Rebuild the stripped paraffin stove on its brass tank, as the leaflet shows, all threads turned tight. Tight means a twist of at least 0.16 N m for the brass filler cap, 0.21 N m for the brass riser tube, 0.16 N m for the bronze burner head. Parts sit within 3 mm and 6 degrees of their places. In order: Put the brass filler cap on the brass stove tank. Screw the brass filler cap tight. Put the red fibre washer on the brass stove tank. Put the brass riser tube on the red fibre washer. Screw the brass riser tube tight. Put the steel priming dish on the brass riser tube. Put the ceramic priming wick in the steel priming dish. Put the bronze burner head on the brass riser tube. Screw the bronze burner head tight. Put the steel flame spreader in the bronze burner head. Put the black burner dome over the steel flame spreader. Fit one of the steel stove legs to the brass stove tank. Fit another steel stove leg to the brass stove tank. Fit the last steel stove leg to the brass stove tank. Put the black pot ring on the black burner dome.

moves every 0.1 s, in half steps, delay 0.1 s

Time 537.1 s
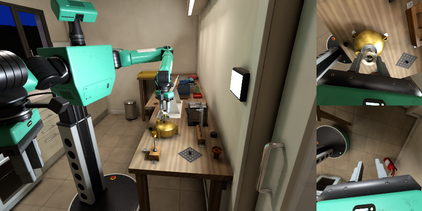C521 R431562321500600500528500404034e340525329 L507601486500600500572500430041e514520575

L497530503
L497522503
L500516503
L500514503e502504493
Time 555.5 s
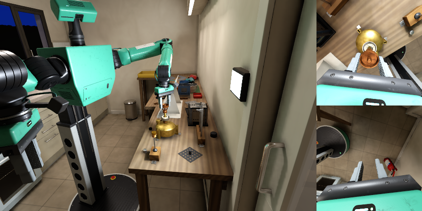C521 R431562321500600500528500404034e340525329 L507593486500600500408500460049e514507574

L500498503498564501500e500498500
L500498503498530501500
hold
hold
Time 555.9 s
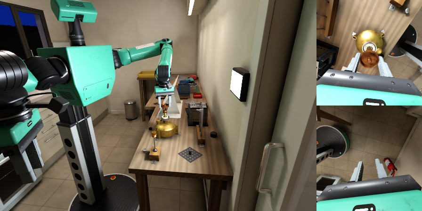C521 R431562321500600500528500404034e340526329 L507593486500600500401500488049e513507574

L500498503500502500511
hold
hold
hold
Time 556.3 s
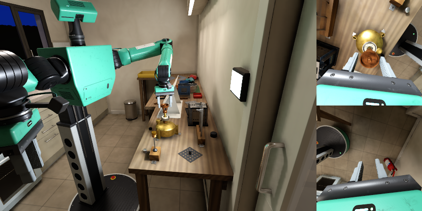C521 R431562321500600500528500404034e340526329 L507593486500600500401500489060e513507573

L500500503498494501500
L500500503498470501500
L498498504500442500500
L497498503500418500500e500496494
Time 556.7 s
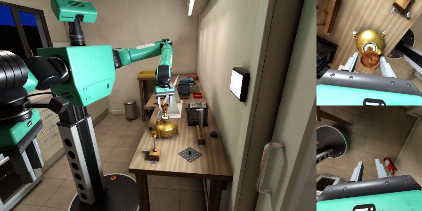C521 R431562321500600500528500404034e340526329 L507593486500600499406499467060e513507574

L498498501500404500500
L498498501501398502500
L498500504501396502500
L498500504500396500500e500496497
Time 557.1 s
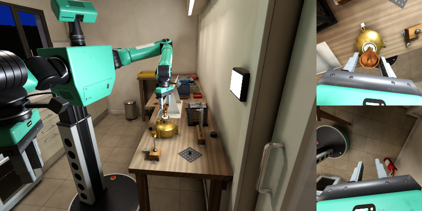C521 R431562320500600500528500404034e340526329 L507593486499600500453499412060e513507574

L498498504500396500500
L500498503500398500500
L498500504500398500500
L498498504500396500500e500500497
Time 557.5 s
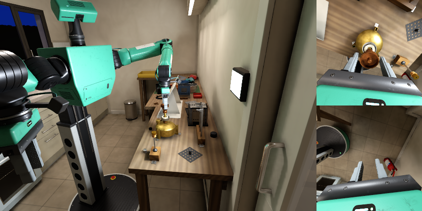C521 R431562321500600500528500404034e340526329 L507593486499600499528500404060e513507574

L498498501500396500500
L498498501500398500500e500494494
L498500504500398500500
L500498503502396499500
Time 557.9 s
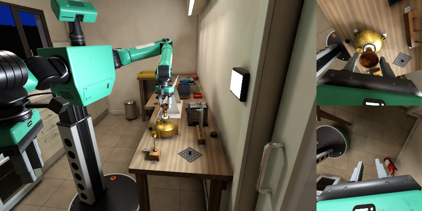C521 R431562321500600500528500404034e340526329 L507593486499600499587500450060e513506574

L498500504501396502500
L498500504500398500500e500496497
L500498503500398500500
L498498501500396500500
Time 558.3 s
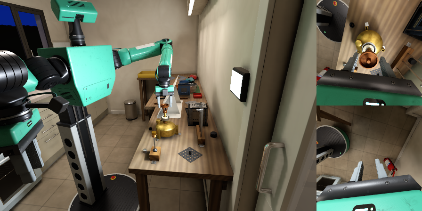C521 R431562321500600500528500404034e340526329 L507593486499600499597501525060e513506574

L497500503500396500500
L498498504502398499500e502498496
L500498503502398499500
L498498501500396500500e502496496
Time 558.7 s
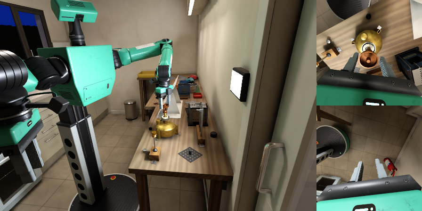C521 R431562321500600500528500404034e340525329 L507593486500600500552500586060e513507574

L498500501500398500500
L500498503500410500500
L498500504500426500500e500502497
L498498504500458500500
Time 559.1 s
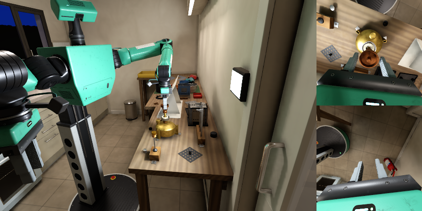C521 R431562321500600500528500404034e340525329 L507593486499600500487500599060e513507574

L498498501500486500500
hold
hold
hold
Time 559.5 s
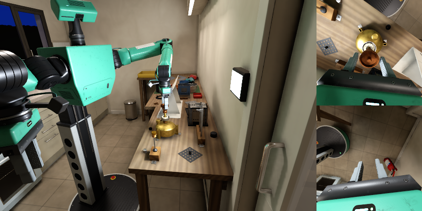C521 R431562321500600500528500404034e340525329 L507593486499600500481500598060e513506574

hold
L498498504500500500460
L498498504500500500460
L500500503500500500460
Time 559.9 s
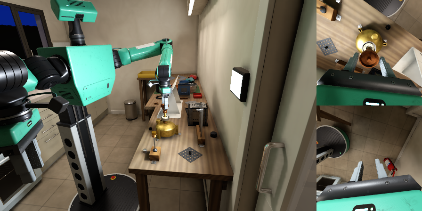C521 R431562320500600500528500404034e340525329 L507593486499600500481500598050e513506574

L498500504500500500490
L498500504500518500490
L498500504500548500490
L498500504500578500500e500496497
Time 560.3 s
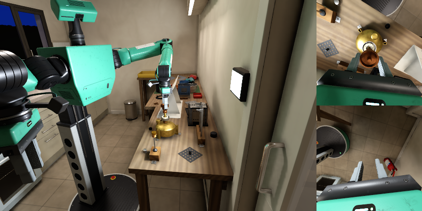C521 R431562320500600500528500404034e340525329 L507593486499600500497500600049e514507574

L498500504500600500500
L498500504500610500500
L500500506498612501500e501504502
L500500506498612501500
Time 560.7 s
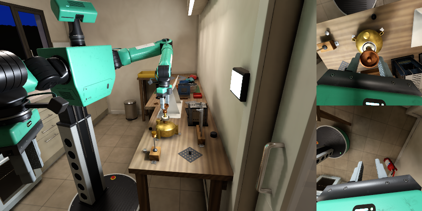C521 R431562320500600500528500404034e340525329 L507593486499600500568500573049e514507573

L500500506497612500500e499496498
L500500506497614500500
L501500507498614501500
L501500507500612500500
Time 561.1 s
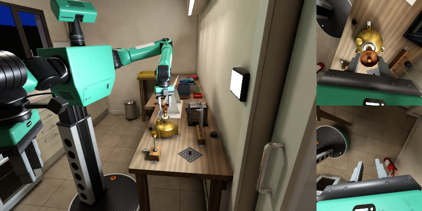C521 R431562320500600500528500404034e340526329 L507593486500600499600500497049e513507574

L501500507500612500500e501500502
L501500507500612500500
L501500507500612500500
L504500507500612500500e500498497
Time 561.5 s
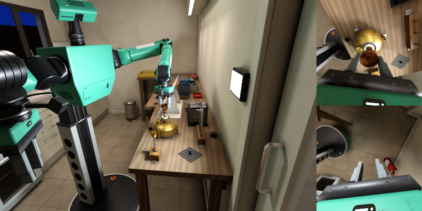C521 R431562320500600500528500404034e340525329 L507593486500600499565500424049e513507574

L504500507500612500500e500498497
L502500506500612500500e500496497
L504500505500614500500
L504500505499614498500
